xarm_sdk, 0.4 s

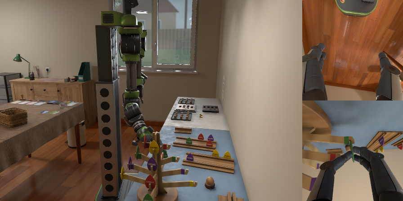R 274 -645 914, 68 -6 -73, 11 99 2, 0, tips 0 -7 144, 12 7 146, -12 6 146. L 16 422 887, 0 0 -100, -100 0 0, 126, tips 0 75 145, 12 -74 147, -12 -74 147. Base. Camera 273 -1616 1404, -5 97 -24, 100 5 0
right.set_servo_cartesian([273.5, -644.6, 914.4, 178.3, 43.0, 172.6])
right.set_gripper_position(0)
right.move_thumb(0.0, -6.8, 143.7)
right.move_index(11.5, 6.7, 145.9)
right.move_middle(-11.5, 5.9, 146.3)
left.set_servo_cartesian([16.3, 421.7, 887.0, 179.9, 0.0, -90.0])
left.set_gripper_position(850)
left.move_thumb(0.0, 75.2, 145.4)
left.move_index(11.5, -74.1, 146.5)
left.move_middle(-11.5, -74.1, 146.5)
base.move(0.0, 0.0, 0.0)

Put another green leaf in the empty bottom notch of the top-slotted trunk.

right.set_servo_cartesian([273.6, -643.0, 897.7, 178.2, 43.0, 172.6])
right.set_gripper_position(1)
right.move_thumb(0.0, 20.8, 126.1)
right.move_index(11.5, -19.3, 129.9)
right.move_middle(-11.5, -21.1, 129.3)
left.set_servo_cartesian([16.4, 421.8, 886.9, 179.9, 0.0, -90.0])
